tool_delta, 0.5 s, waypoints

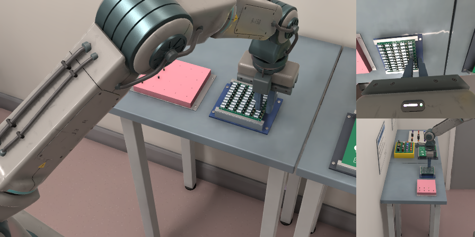R 138 808 726, 0 100 -1, 90 0 -43, 13. Camera 1651, -4 76 65, 100 5 0

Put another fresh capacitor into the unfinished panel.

R499497490500500503500
